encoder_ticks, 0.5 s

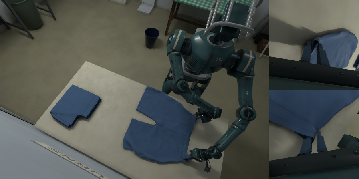R joints 73 -23 -109 61 86 -88 137, 325 134 808, -9 -27 -96, -76 -61 24, 14. L joints 71 21 -102 42 -51 37 -170, 655 124 802, 33 -53 -78, 10 -80 59, 16. Torso joints 418. Base. Camera 860 -225 1915, -45 -14 -88, -37 93 4
2876,1791,806,2747,3030,1050,3610,14,2859,2285,883,2527,1472,2471,115,16,418,0,0,2048

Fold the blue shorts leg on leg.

2853,1783,893,2737,2966,975,3605,17,2881,2339,877,2580,1467,2483,123,18,419,0,0,2048
